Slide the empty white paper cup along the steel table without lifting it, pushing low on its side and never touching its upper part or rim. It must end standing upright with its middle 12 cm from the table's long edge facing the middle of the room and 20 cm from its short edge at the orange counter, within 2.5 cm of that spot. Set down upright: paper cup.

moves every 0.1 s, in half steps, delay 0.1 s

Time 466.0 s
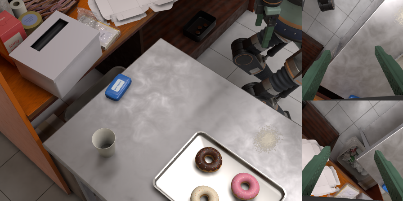C557 R542735539500600500505500400080e572689602 L579738468500600500505500400080e640695436

hold
R500504500 L500504500
R500516500e500516500 L500516500e500516500
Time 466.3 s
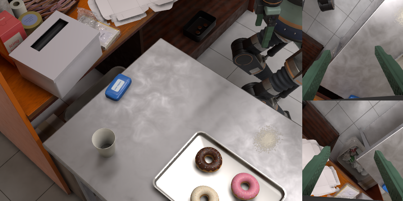C557 R542735539500600500505500400080e572689602 L579739468500600500505500400080e640695436

R500530500e500532500 L500530500e500532500
R500542500e500542500 L500542500e500542500
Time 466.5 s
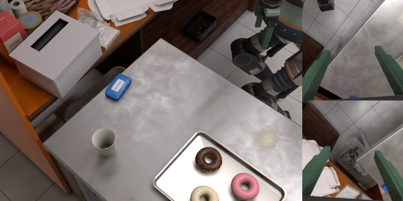C557 R542738540500600500505500400080e572692602 L579742468500600500505500400080e640699436

R500550500e497544503 L500550500e500546497
R500552500e497544503 L500550500e500546497
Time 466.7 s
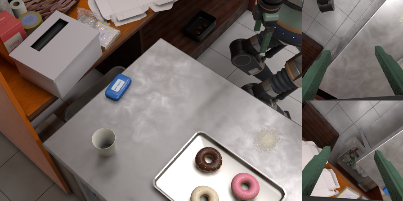C557 R542744540500600500505500400080e572697603 L579747468500600500505500400080e640704436

R500544500e500542500 L500544500e500542500
R500542500e500542500 L500544500e500542500
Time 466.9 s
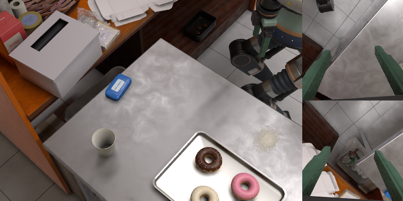C557 R542749539500600500505500400080e572702603 L579752468500600500505500400080e640708436

R500540500e500540500 L500540500e500540500
R500538500e500540500 L500538500e500538500
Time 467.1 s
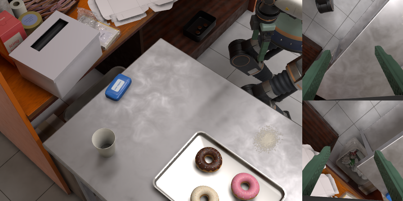C557 R542754539500600500505500400080e572706603 L578757468500600500505500400080e640713436

R500538500e500540500 L500538500e500540500
R500540500e500540500 L500540500e500540500
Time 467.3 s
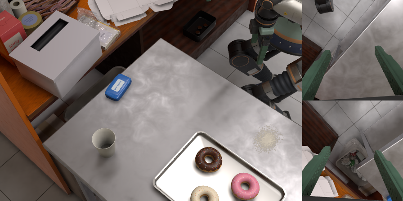C557 R542758540500600500505500400080e572710603 L579761468500600500505500400080e640717436

R500540500e500540500 L500540500e500540500
R500532500e503538497 L500532500e500536503
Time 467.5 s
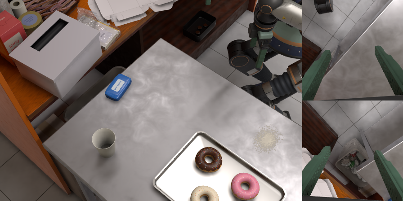C557 R542762539500600500505500400080e572715603 L578766468500600500505500400080e640722436

R500520500e504530496 L500520500e500528506
hold
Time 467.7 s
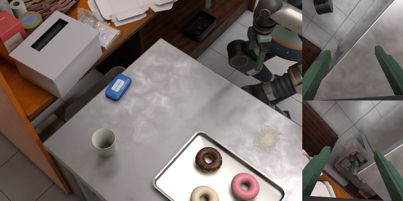C557 R542765539500600500505500400080e572718602 L578768468500600500505500400080e640725436

hold
hold
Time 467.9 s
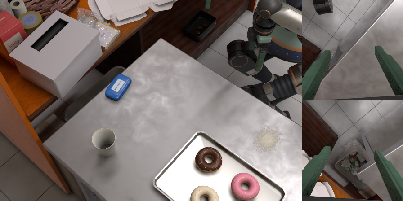C557 R542764539500600500505500400080e573719602 L579768468500600500505500400080e640725437

hold
hold
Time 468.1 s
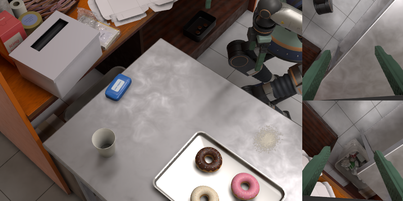C557 R542765539500600500505500400080e573719602 L578768468500600500505500400080e640725437

hold
L500500497
L500500494501500501500
L499502490501502504500
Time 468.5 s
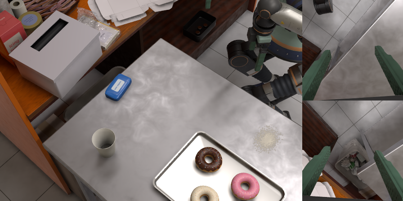C557 R542765539500600500505500400080e572719602 L579768467500600500505500400080e640726436

L497502486500502506500e513510496
L497500483501502507500e517508497
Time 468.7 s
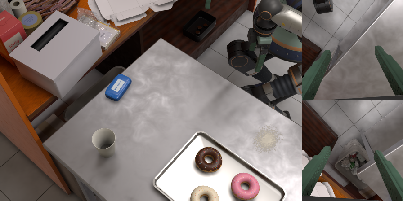C557 R542765539500600500505500400080e572719602 L578768467499600501505501400080e640727435

L496500479503504509500e518514493
L495504474504504510500e518522490
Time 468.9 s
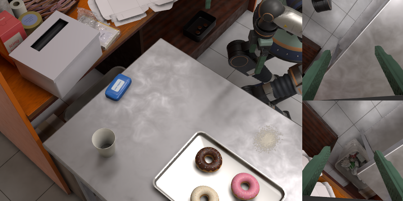C557 R542765540500600500505500400080e572719602 L578768464496600502503502400080e643729435

L493506473503504511500e520526489
L493506473503506511500e519528487
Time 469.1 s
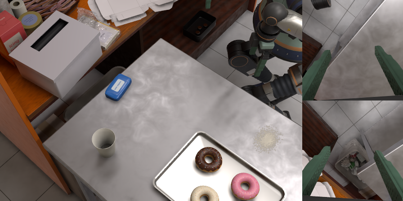C557 R542765539500600500505500400080e573719602 L577769461492600503502504400080e645731433

L492508469501508513500e519532487
L489510469503510514500e517538486
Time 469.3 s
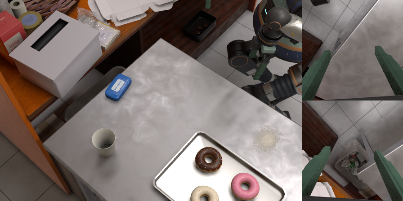C557 R542765539500600500505500400080e572719602 L576770458487599505499505400080e647735432

L488510470501512516500e514540486
L486512472501514516500e511542486
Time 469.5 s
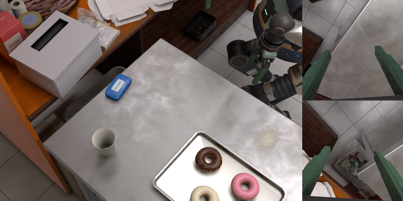C557 R542765539500600500505500400080e572719602 L575770456483598506496506400080e648737431

L483516474500516514500e504546484
L478518477498518516500e500546486
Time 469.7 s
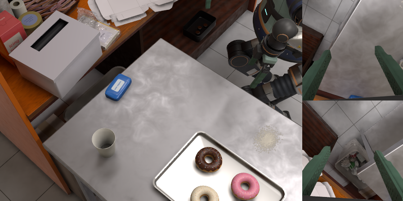C557 R542765539500600500505500400080e572719602 L574772453478597508490506401080e650742430

L473518481497520517500e496546487
L469516486496524518500e490548487
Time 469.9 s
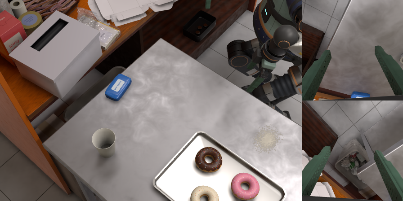C557 R542765539500600500505500400080e572719602 L571774450471595510481504402080e649750427

L465514490494526517500e482546487
L459512495491526517500e475542488
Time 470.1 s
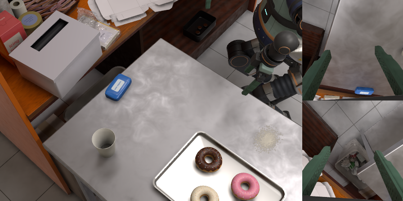C557 R542765539500600500505500400080e572719602 L567776449466593512471501404080e648755426

L456510501489528517500e473536490
L452506505486530517500e466530491
